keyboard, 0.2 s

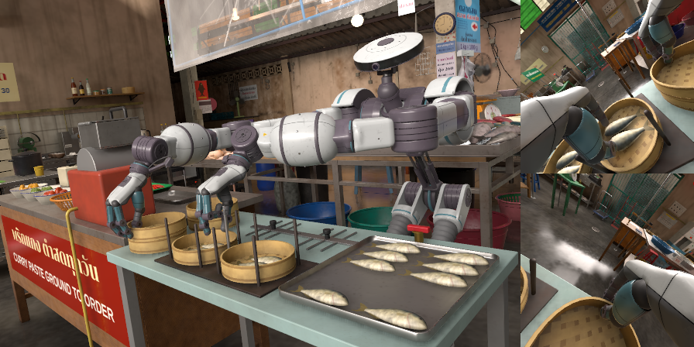R -410 311 1168, 1 100 0, -71 1 -71, 0, tips 22 48 152, 30 66 154, 6 67 154. L -152 299 1081, -5 98 -17, 69 16 71, 20, tips 21 -30 153, 22 -87 155, 9 -54 92. Base. Camera 379, -2 15 99, 99 11 0

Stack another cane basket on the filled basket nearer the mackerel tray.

R> d2 r14 s2 L> d8 r40 s5 i1
